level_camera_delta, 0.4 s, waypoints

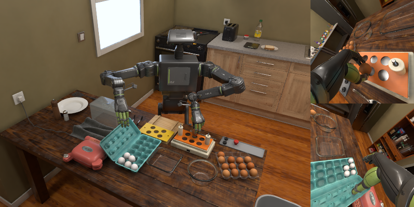R -178 854 1224, 1 100 0, 29 0 -96, 96, tips 15 -12 123, 21 106 124, 4 106 125, -13 107 122, -28 104 102. L 279 1021 1338, 5 100 -5, -20 6 98, 34, tips 15 -22 124, 24 -71 125, 6 -70 125, -10 -43 56, -22 -42 51. Base. Camera 1910, 0 52 86, 100 -1 0

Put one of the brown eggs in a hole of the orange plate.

R500500500 L499505500500500500485t502482496i499509498m500508497r500500500l501501501 B500500500
